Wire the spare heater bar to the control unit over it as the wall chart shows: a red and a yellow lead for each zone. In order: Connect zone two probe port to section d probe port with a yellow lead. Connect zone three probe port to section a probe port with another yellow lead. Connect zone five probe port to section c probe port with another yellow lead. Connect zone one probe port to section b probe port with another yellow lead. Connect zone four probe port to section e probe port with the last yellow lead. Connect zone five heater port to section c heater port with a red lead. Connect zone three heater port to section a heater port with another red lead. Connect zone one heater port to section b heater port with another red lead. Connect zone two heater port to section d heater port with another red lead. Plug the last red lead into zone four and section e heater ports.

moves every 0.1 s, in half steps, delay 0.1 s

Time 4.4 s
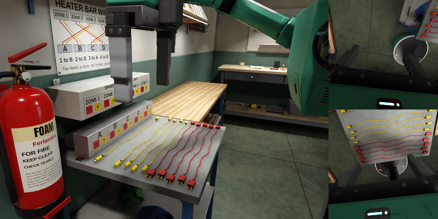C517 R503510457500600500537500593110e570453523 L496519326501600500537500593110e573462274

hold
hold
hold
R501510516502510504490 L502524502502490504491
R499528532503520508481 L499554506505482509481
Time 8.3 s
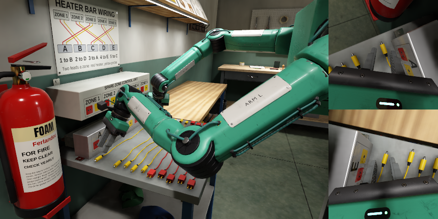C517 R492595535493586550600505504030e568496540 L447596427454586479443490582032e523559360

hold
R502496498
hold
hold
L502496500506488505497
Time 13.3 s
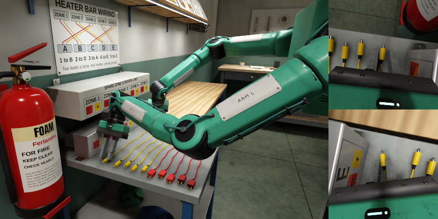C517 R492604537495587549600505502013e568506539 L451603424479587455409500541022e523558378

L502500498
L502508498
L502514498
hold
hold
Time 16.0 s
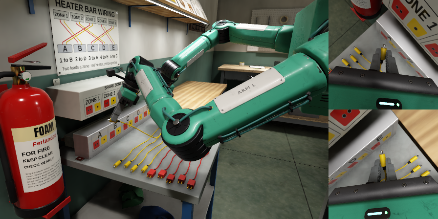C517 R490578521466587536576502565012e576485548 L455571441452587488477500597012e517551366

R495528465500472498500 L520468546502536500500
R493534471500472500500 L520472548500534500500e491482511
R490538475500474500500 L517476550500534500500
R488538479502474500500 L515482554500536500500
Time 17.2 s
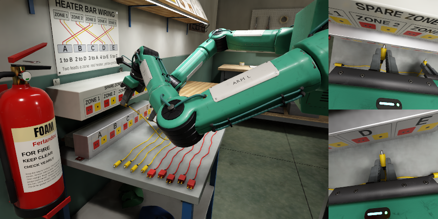C517 R484596510454587518538500593012e573496546 L461563466454587519538500592012e514545372

hold
hold
R502502500 L515518493
R502506500 L529540489
R504510500 L529564489
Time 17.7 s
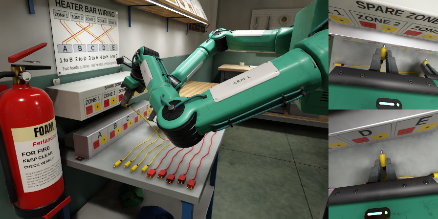C517 R485597510454587518538500593012e573497546 L463566466454587519538500592012e516548370

R504512500502498502500 L521580490e520534482
R504514502 L515588493e520532484
R502514502 L511590495
R502512502 L506590497
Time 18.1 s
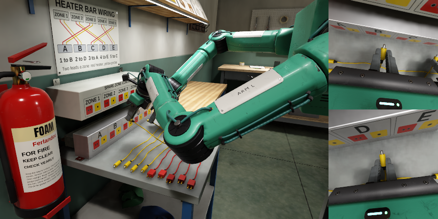C517 R485599510453586518537500593012e573498546 L466581464454587519538500592012e519554367

R502512500 L504584498
R504510500 L502566500
R504506498 L502546500500500502500
R502506498 L502526498
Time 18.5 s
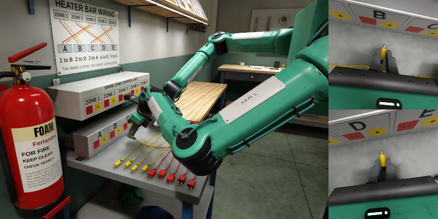C517 R485602511453586519537500593012e573500545 L467600464454587519538500592012e524561366

R502508498500500500512 L502514498500500500513
hold
R500500500
hold
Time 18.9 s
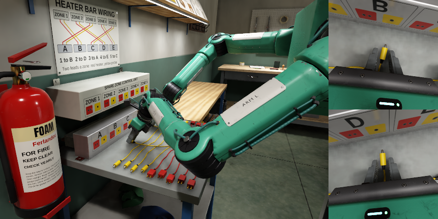C517 R485604511453587519537500593024e572502545 L467604464454587519538500592025e525562366

hold
hold
hold
R498502502500508500500 L502504498500508500500
R494504503500516500500 L504510498500516500500
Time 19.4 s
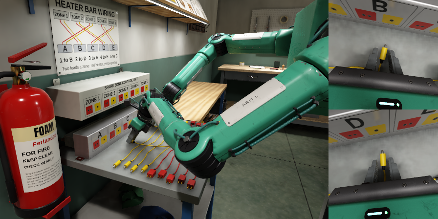C517 R485604511453587518537500593024e572502545 L467604464454587519538500592025e525562366

R496504500502512500500 L504508498500512500500
R500502498 L502502498
L502502498500502500500
hold
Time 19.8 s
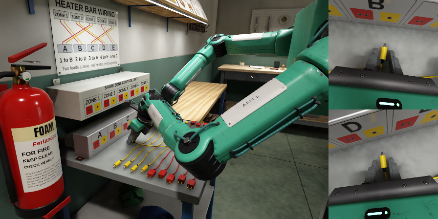C517 R484605511455586523544500590024e571503543 L467605464455587523545500589025e525562364

L502502498500500500500
R502502500500500500476 L502502498500500500475
hold
hold
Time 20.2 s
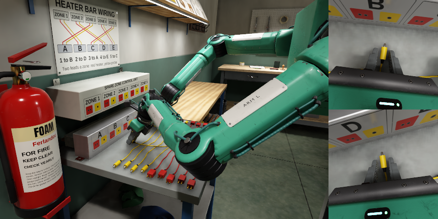C517 R484605511455586522544500590023e571503543 L467605464455586523546500589025e525562364

hold
hold
hold
R502496502 L502478500500498500500e490488503
R502492502500498498500 L502450500500496500500
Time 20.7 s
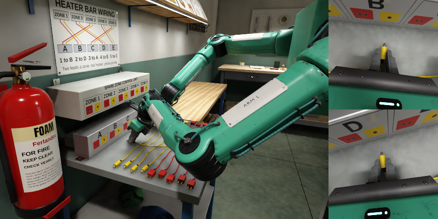C517 R484605511455586522544500590012e571503543 L468605464455586523546500589013e525562364

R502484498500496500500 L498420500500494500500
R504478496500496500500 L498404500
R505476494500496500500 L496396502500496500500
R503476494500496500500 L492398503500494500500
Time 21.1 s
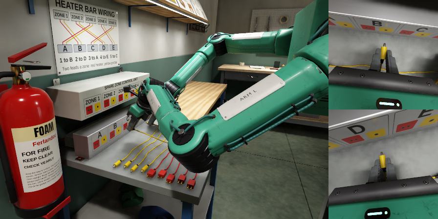C517 R484602511455587521542500591012e571501544 L467588464454586522543500590013e521558364

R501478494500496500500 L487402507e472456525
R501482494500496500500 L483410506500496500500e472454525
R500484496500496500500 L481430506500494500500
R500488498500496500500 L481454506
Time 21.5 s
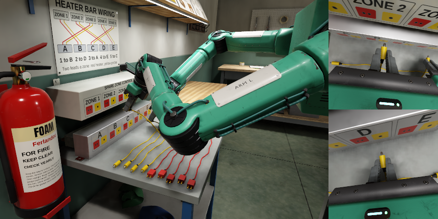C517 R484598510454587520539500592012e572498545 L463567465454586520539500592013e516549368

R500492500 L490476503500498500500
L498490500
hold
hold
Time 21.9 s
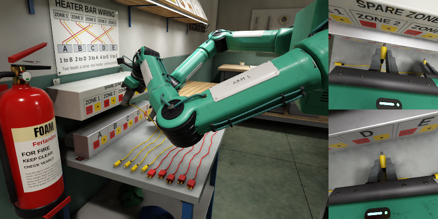C517 R484597510454587519538500593013e572497545 L461563466454587519538500592013e514545371

hold
hold
hold
R491494511495500487500 L487496509
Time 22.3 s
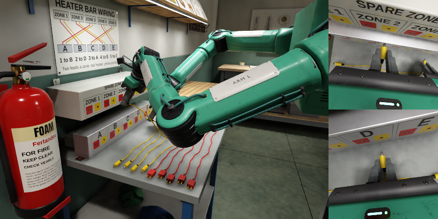C517 R484597510454587519538500593012e572497545 L461563466454587519538500592013e514545371

R480488520492498477500 L472492518
R474488516494498483500 L470492517
R479494508 L475496512
R483496506 L483496506
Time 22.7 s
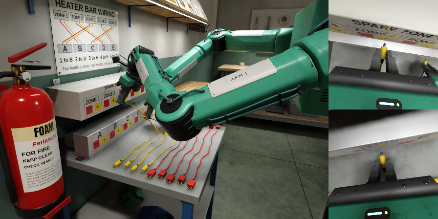C517 R478595513464592515537500593012e570497542 L455563470454587519538500592013e513542376

R487496505500500502500 L488496503
R487498505 L486496505
R481498506 L481498506500498502500
R477498510502500502500 L477498508502498504500
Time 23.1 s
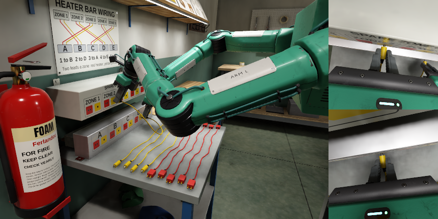C517 R476595514464592514537500593012e569498542 L453562471454587519538500592013e513541378

R475498510502500504500 L471498509503500506500
R481496508 L477498508
R481496508501500506500
hold
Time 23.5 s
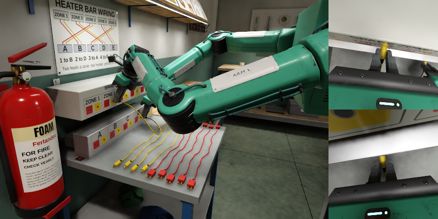C517 R475595515464592515537500593012e568500540 L452562471454587518538500593013e513540380

hold
hold
R489496505502500504500 L487498505504500504500
R496496502 L494498501502500502500
R502496500500500502500e498488500 L500498498
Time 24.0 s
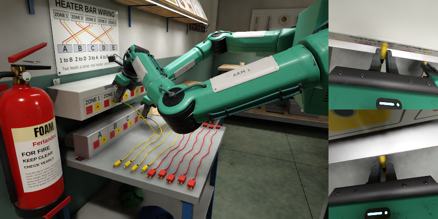C517 R475595515464592515537499593012e569499541 L452562471454587518538500593013e512541379

R506496499e498494500 L504498496
L504498496
hold
R504496498
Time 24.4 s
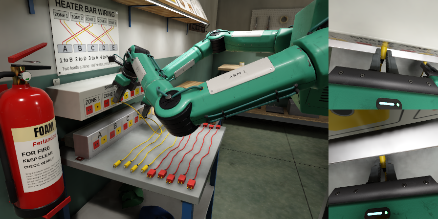C517 R475595515463592514537500593012e569497541 L452562471454587519538500593013e512541378

hold
R506496499500500500510 L504498496500500500510
hold
R502496498 L504498498
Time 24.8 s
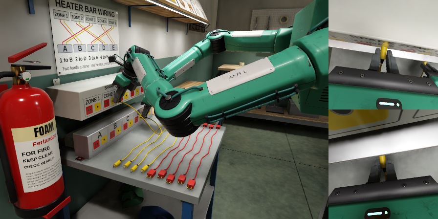C517 R475595515463592514537500593022e569497541 L452563471453586519538500592023e513541378

hold
hold
L500498500
L502496498
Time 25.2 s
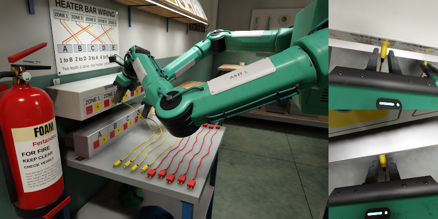C517 R475595514463592514537500593022e569497541 L452563471453586519538500593023e513541378

R510490497 L515492493500498500500
R519482494500504500500 L526488484500496500500
R529476493502518500500 L535486473500484500500
R535472493502530502500 L538488461500470500500e503508488
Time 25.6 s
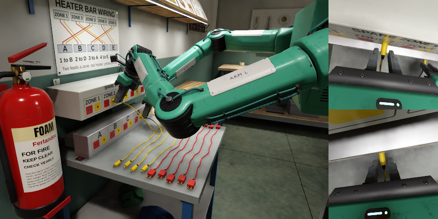C517 R477593514464592515538500592022e570496542 L454561470453586518537500593023e513542376

R537470495502536502500 L536496455500464500500e505512488
R538472500502538502500 L531504451500462500500e507516489
R538472504502538502500 L523512446500462498500
R539472508502538502500 L517518445500462498500
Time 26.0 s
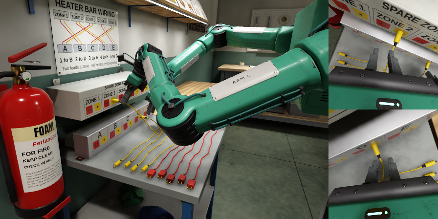C517 R486587514468591526563500577022e571489543 L462561459450586505508499600023e515547372

R539474512502536502500 L513524447498462500500
R539476516502536502500 L509524447498462500500
R538480522502538500500 L505526448500464500500
R538482526502538500500 L503530450500464500500
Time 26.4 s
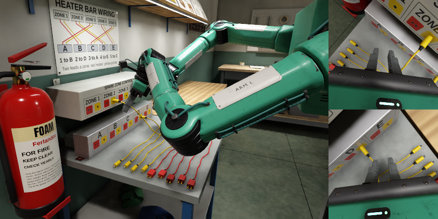C517 R493582516474590535580500560022e573486545 L464566448451587491483500599023e517550369

R535488529504538502500 L501534450500462500500
R535496533504536500500 L500534452500462500500
R533504535502536500500e502502502 L500534454500462500500
R529510535502538500500 L498536456498462500500
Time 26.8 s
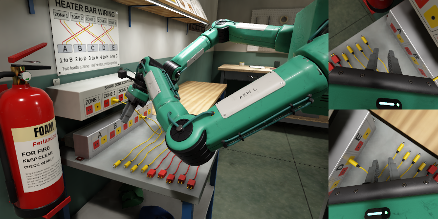C517 R501580524486589543595500531022e575484547 L464574436456587477453499588023e521557366

R525516532504538500500 L496538457500464500500e510512499
R521524530504536500500 L498540462500464500500e508510499
R516532524502536500500 L497542464500462500500e502502496
R514536519502538500500 L497544466500462500500e496494496
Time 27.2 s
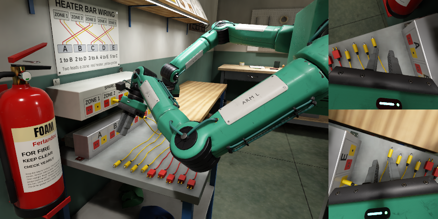C517 R506584530497588547600500506022e575487547 L464582428463587466432500574023e523559366

R511538513504536500500 L497544470500464500500e496494500
R509536507504536500500 L500544476500464500500e497498508
R508528503504536500500 L503534486500462500500e489486511
R508518501502534498500 L505524492500466500500e481476510
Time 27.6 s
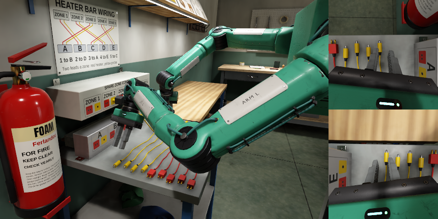C517 R508593534511587548598500478022e572494545 L463592422475587457414500551023e522559365

R504508498502522500500 L502510496500480500500e487482507
Le495492506
hold
L504498498
